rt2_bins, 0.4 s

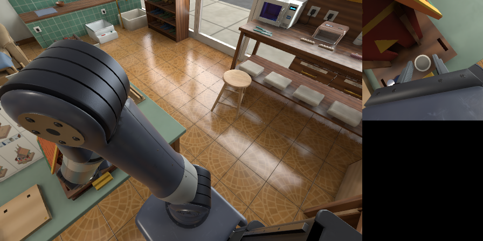R 407 155 71, 50 -19 -85, -36 -93 0, 53. Base. Camera -6 102 684, 43 -43 -79, -70 -71 0

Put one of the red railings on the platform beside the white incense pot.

0 110 146 166 129 134 137 142 128 128 128
